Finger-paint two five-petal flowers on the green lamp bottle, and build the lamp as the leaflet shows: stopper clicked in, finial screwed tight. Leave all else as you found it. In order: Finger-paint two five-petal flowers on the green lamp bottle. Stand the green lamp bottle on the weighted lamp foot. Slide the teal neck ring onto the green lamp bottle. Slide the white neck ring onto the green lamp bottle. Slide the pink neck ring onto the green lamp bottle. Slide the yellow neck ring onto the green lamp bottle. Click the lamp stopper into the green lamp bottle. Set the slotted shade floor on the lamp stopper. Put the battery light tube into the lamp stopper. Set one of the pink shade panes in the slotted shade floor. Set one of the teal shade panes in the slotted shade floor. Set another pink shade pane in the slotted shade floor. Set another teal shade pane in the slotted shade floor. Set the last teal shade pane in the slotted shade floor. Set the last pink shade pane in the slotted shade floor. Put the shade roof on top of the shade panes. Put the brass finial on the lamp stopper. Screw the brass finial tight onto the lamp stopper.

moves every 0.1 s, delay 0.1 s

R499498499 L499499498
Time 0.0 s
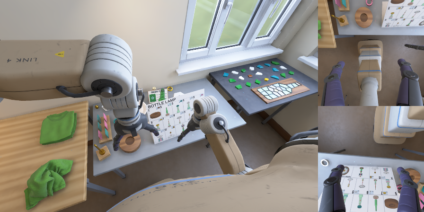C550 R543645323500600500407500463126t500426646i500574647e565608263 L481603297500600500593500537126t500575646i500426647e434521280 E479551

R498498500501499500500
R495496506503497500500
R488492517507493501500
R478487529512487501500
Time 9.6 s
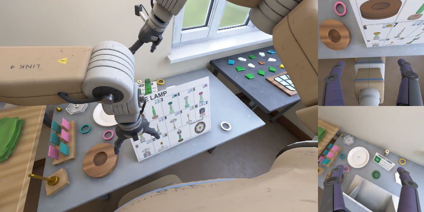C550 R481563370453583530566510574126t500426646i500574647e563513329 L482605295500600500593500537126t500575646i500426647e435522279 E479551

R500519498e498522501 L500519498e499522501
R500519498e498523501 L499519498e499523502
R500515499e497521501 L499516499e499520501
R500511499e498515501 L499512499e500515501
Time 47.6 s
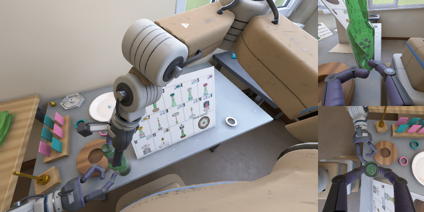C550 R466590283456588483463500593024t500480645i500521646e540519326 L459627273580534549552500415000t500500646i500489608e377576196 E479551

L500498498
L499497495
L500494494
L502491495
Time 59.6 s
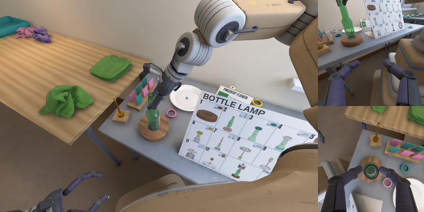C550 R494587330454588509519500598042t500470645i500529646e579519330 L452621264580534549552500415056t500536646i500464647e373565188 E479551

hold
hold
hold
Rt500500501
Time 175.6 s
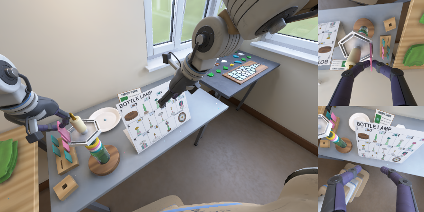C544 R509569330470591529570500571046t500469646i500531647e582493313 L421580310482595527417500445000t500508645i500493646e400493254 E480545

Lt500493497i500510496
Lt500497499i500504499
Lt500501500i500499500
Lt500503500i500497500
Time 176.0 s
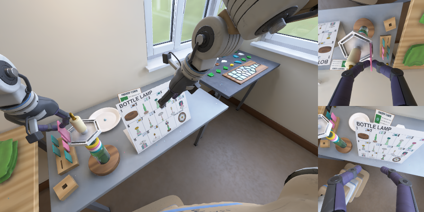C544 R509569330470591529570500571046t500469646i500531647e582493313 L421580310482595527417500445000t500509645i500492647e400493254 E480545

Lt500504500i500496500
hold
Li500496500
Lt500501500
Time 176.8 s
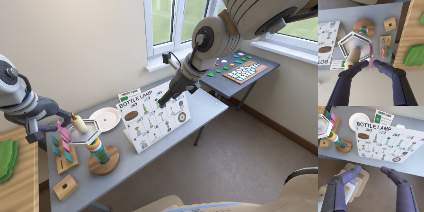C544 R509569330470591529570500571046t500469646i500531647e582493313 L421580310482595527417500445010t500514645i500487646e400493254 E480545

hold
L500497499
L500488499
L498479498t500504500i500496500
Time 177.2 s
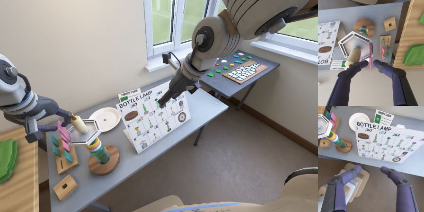C544 R509569330470591529570500571046t500469646i500531647e582493313 L421578310483595527417500445012t500514645i500486646e400492253 E480545

L489475497
L478481496t500504500e490493484
L466502497500500499500e481505488
L458524498499500498500t500501501e472519493
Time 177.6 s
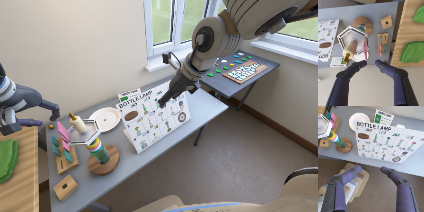C544 R509569330470591529570500571046t500469646i500531647e582493313 L412572309483595527417501445019t500518645i500482646e394491247 E480545

L458539500498499496500e471528498
L462545501498499494500
L470548503498499493500
L477552504498498493500e479543507
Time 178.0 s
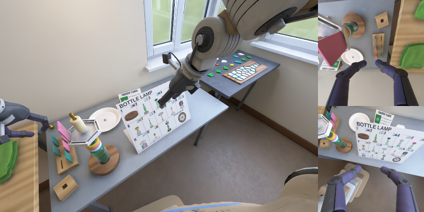C544 R509570330470591529570500571046t500469646i500531647e583493313 L396591310491597523418506444020t500518646i500482646e383504246 E480545

L483555506500498496500
L488557507503498501500
L492556507508498508500e496542513
L496555506511498514500e499547514
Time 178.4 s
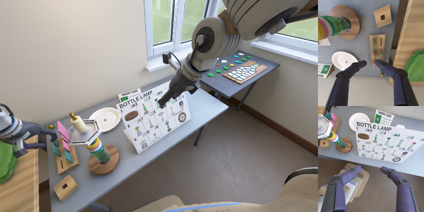C544 R509570330470591529570500571046t500469646i500531647e583493313 L390616313490596526419507442020t500518646i500482646e379522251 E480545

L498550505512498515500e502546514
L500542504511499513500e507537513
L500530502507499508500e507527509
L502521500e504522504
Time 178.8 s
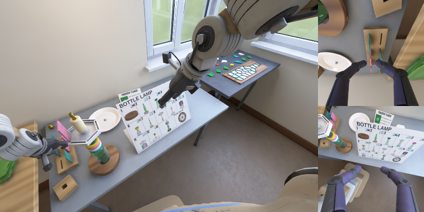C544 R509569330470591529570500571046t500469646i500531647e583492313 L388633314473589536420500441020t500518646i500482646e380534255 E480545

L502510500
hold
L501498500
hold
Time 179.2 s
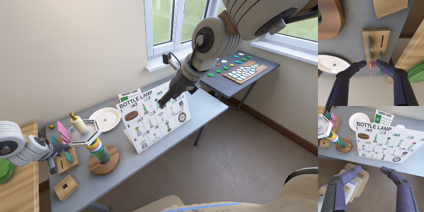C544 R509570330470591529570500571046t500469646i500531647e582493313 L388638315472588538420500440020t500518646i500482646e381540255 E480545

hold
hold
hold
hold
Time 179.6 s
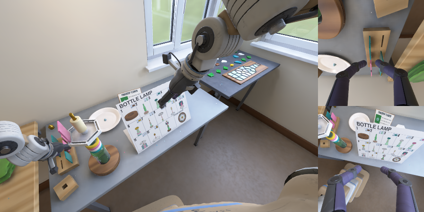C544 R509570330470591529570500571046t500469646i500531647e582493313 L388638315472588538420500440020t500518646i500482646e380540255 E480545

hold
L502507499
L503516499
L502518499
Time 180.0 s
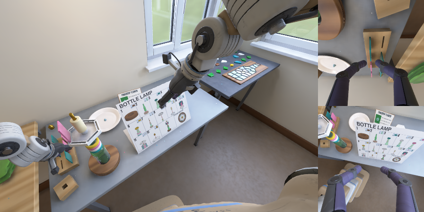C544 R509570330470591529570500571046t500469646i500531647e582493313 L388641315472588538420500440020t500518646i500482646e381543256 E480545

L502515499
L501508499
L500501499
hold
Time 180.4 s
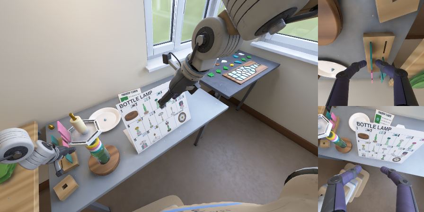C544 R509570330470591529570500571046t500469646i500531647e582493313 L389646315472588538420500440020t500518646i500482646e382546257 E480545

Lt500494500i500504501
hold
Lt500494499i500504500
Lt500494500i500506500
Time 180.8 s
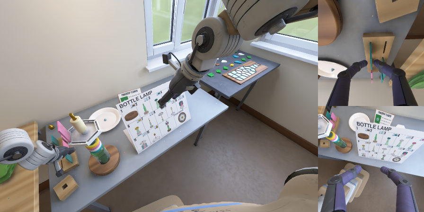C544 R509570330470591529570500571046t500469646i500531647e582493313 L389646315472588538420500440011t500513646i500485647e382546257 E480545

Lt500494500i500506500
hold
Lt500495500i500506500
Lt500498499i500503499
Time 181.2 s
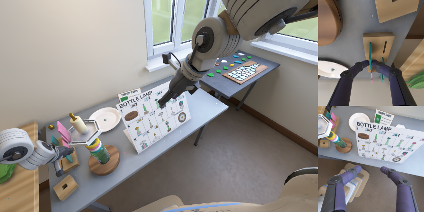C544 R509570330470591529570500571046t500469646i500531647e582493313 L388646315472588538420500440002t500508647i500490647e382546257 E480545

Lt500494497i500509496
Lt500491495i500514493
Lt500488494i500517491
Li500516492
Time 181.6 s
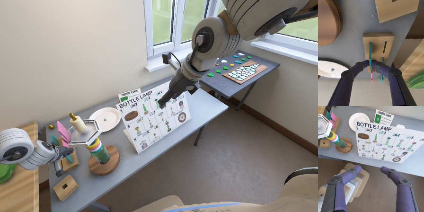C544 R509570330470591529570500571046t500469646i500531647e582493313 L388646315472588538420500440000t500507646i500491647e382546256 E480545

Li500516492
hold
hold
L501487499
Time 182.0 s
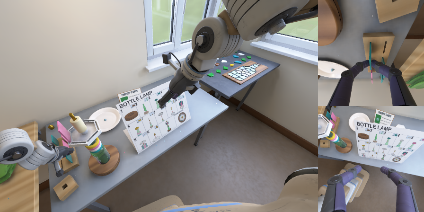C544 R509570330470591529570500571046t500469646i500531647e582493313 L389646315472588538420500440000t500507646i500491647e382546256 E480545

L501476499500501500500
L502467500498504500500
L504461500497508499500e494471496
L506451500495516498500
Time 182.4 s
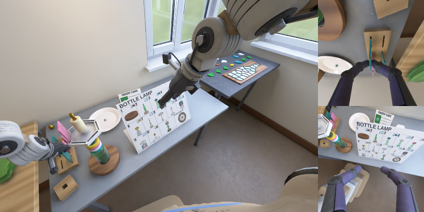C544 R509570330470591529570500571046t500469646i500531647e582493313 L389633315475589538416500445000t500507646i500491647e380537254 E480545

L508443501493524498500
L510438501493529497500
L511437501495531495500
L512437501498531495500e496467479
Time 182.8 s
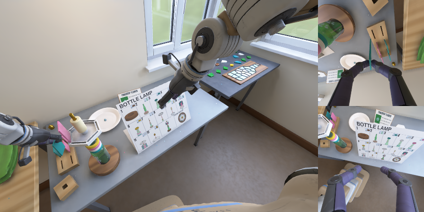C544 R509570330470591529570500571046t500469646i500531647e582493313 L394609316494593537402501482000t500507646i500491647e375522246 E480545

L514436502501530496500
L519438503503528497500
L524442504505526498500
L534450507506522499500
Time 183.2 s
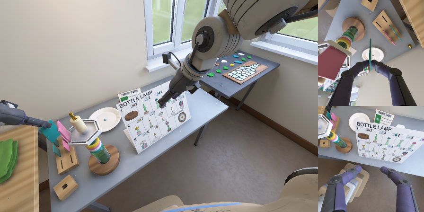C544 R509569330470591529570500571046t500469646i500531647e583493313 L400586317512591539402505519000t500507646i500491647e375512239 E480545

L542459509505518499500
L539475509504513499500
L532488508503508499500e511492512
L517503504501504500500
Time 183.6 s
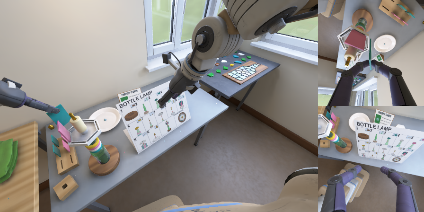C544 R509569330470591529570500571046t500469646i500531647e582493313 L416572321522588541409503542000t500507646i500491647e379506241 E480545

L506511500
L501509498
hold
hold
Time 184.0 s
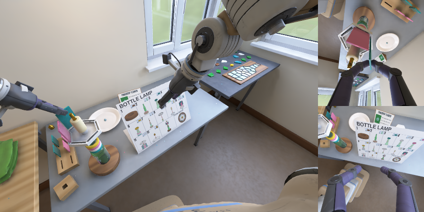C544 R509570330470591529570500571046t500469646i500531647e582493313 L419575322523588541410503544000t500507646i500491647e380506243 E480545

hold
L502500502496500501500
L504503504492501503500
L504505503494501503500
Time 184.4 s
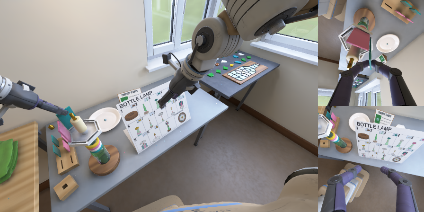C544 R509570330470591529570500571046t500469646i500531647e582493313 L419576323522591536410504544000t500507646i500491647e383505247 E480545

L502505501
L500503499
L500501500
L501499500
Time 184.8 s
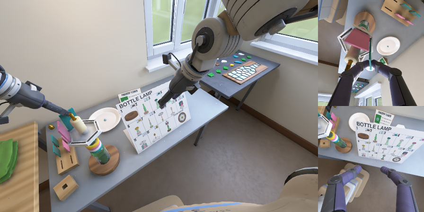C544 R509570330470591529570500571046t500469646i500531647e582493313 L420578324521592534410504544000t500507646i500491647e384505249 E480545

L502499500
L500500498503500499500
L499502495506500497500
L498503494506500497500
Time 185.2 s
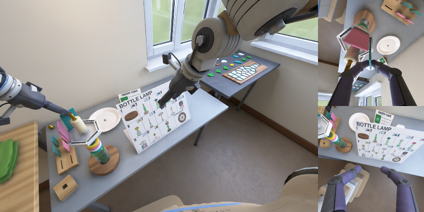C544 R509570330470591529570500571046t500469646i500531647e582493313 L420579323521591536410503544000t500507646i500491647e383506248 E480545

L498503495504500498500
L500501497502500499500
L501499499501500499500
hold
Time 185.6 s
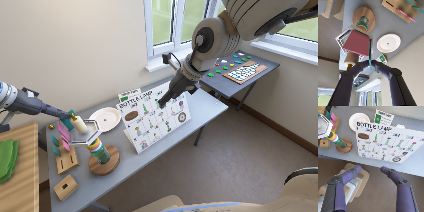C544 R509570330470591529570500571046t500469646i500531647e582493313 L419580322524588541411504545000t500507646i500491647e379509244 E480545

hold
L501499498t500492496i500512494
Lt500497499i500504499
Lt500501500i500499500
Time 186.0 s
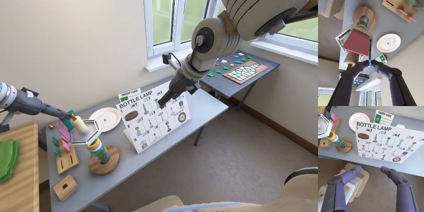C544 R509570330470591529570500571046t500469646i500531647e582493313 L419580322524588541411504545000t500507646i500491647e379509244 E480545

Lt500503500i500497500
Lt500505500i500495500
Lt500508500i500494500
Lt500506500i500497500
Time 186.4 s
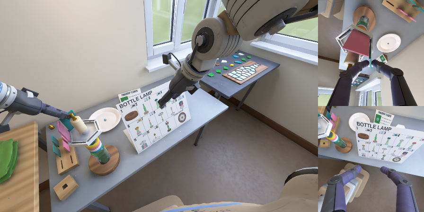C544 R509570330470591529570500571046t500469646i500531647e582493313 L419580322524588541411504545009t500512646i500486647e379509244 E480545

Lt500503500
hold
hold
hold
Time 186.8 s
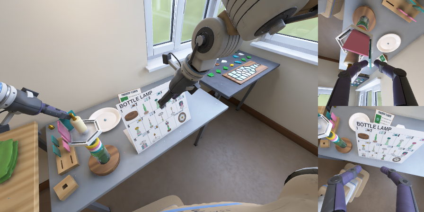C544 R509570330470591529570500571046t500469646i500531647e582493313 L419580322524588541411504545013t500515646i500485647e379509244 E480545

hold
L501487499
L499477500t500504500i500496499
L491480506500497501500i500497500
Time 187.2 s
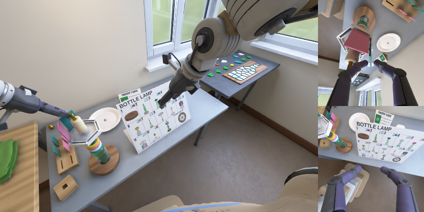C544 R509570330470591529570500571046t500469646i500531647e582493313 L419577322524588541411504545014t500515646i500485647e379508244 E480545

L481493513499493501500t500503500i500497500
L469513518500487502500
L461530519500483502500
L458538518500479502500
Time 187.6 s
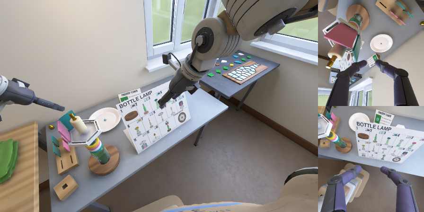C544 R509570330470591529570500571046t500469646i500531647e582493313 L409578329517589543405503532020t500519646i500482647e380508245 E480545

L457541518501476503500e503521516
L459542517501474503500
L461545516501472503500
L464547514502471502500
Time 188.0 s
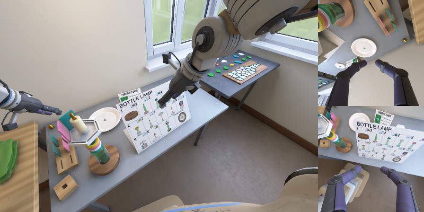C544 R509569330470591529570500571046t500469646i500531647e583493313 L390596337498589545400500497020t500519646i500482647e381517251 E480545

L465549511502471501500
L468552509502472501500
L472552507501474500500
L476550505501478500500
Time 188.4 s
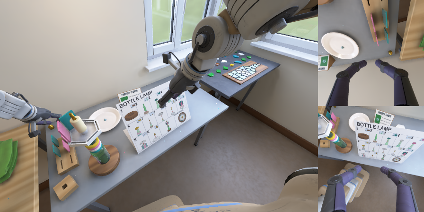C544 R509569330470591529570500571046t500469646i500531647e583493313 L373621342478589540412500453020t500519646i500482647e388536263 E480545

L482543503501485500500
L489534501501491501500
L496524500
L500512498
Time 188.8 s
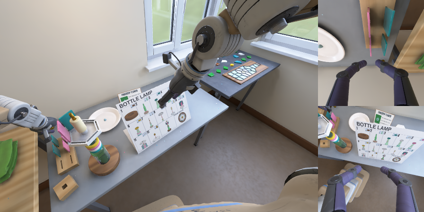C544 R509569330470591529570500571046t500469646i500531647e583493312 L367636343472589537420500440020t500519646i500482647e397549268 E480545

L501503498
hold
hold
hold
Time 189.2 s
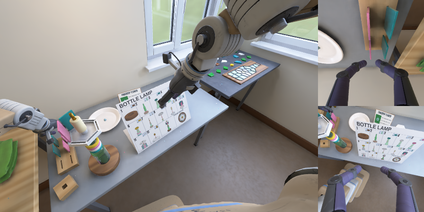C544 R509569330470591529570500571046t500469646i500531647e583493313 L367638343472588537420500440020t500519646i500482647e397550268 E480545

hold
L501498497
hold
hold
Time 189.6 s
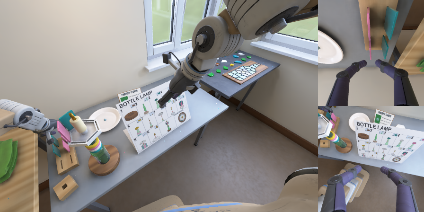C544 R509569330470591529570500571046t500469646i500531647e583493313 L367638343472588538420500440020t500519646i500482647e397550268 E480545

hold
L501507497
L502515497500501500500
L503518497
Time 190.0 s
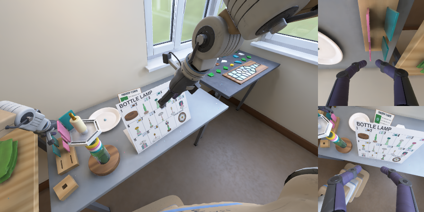C544 R509569330470591529570500571046t500469646i500531647e583493313 L367641343472588537419500441020t500519646i500482647e398553268 E480545

L502514497
L501507498
hold
hold
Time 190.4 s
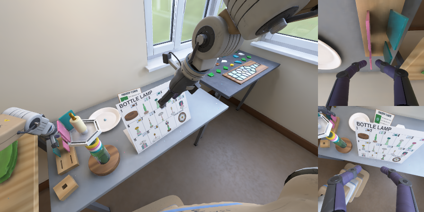C544 R509569330470591529570500571046t500469646i500531647e582493312 L368646343472588538419500441020t500519646i500482647e402558269 E480545

Lt500495500i500505500
hold
Lt500495500i500505500
Lt500495500i500505500
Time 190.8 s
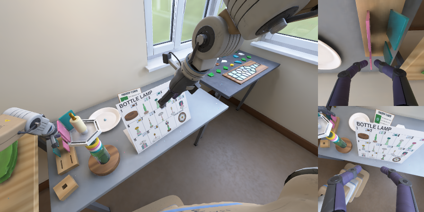C544 R509569330470591529570500571046t500469646i500531647e583493313 L368646343472588538419500441012t500514646i500486647e402558269 E480545

Lt500495500i500505500
Lt500495500i500505500
Lt500495500i500505500
Lt500495500i500506500
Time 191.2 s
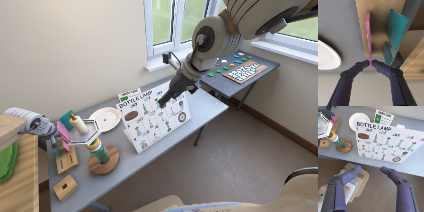C544 R509569330470591529570500571046t500469646i500531647e583493313 L368646343472588538419500441002t500509646i500491647e402557269 E480545

Lt500497498i500506497
Lt500493496i500512494
Lt500490494i500517491
Li500515492
